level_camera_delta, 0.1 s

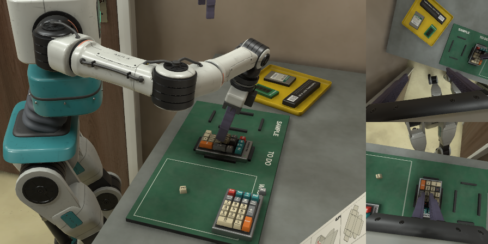R 114 711 1074, -24 97 8, 31 0 95, 14. L 77 480 1460, 0 100 0, 15 0 -99, 128. Base. Camera 1580, 0 53 85, 100 -1 0

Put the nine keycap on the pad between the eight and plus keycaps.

R500508500500500500494 L500500500 B500500500
